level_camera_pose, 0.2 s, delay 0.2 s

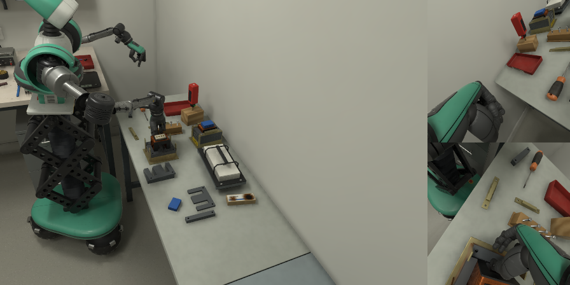R -202 951 1285, 17 86 -49, -20 51 84, 19, tips 15 30 124, 24 63 126, 6 64 126, -10 40 66, -22 40 58. L -377 810 1823, 0 100 1, -100 0 3, 0, tips 21 -44 81, 18 -47 124, 6 -44 75, -10 -40 66, -22 -39 59. Base. Camera 1005, 5 59 80, 100 -8 0
R449738571517586451480551584019t500500500i500500500m500500500r500500500l500500500 L406702706500600501400500503000t500500500i500500500m500500500r500500500l500500500 B500500500

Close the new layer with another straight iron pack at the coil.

R449738572517586451480551584018m500499500l501499501 Li500499500
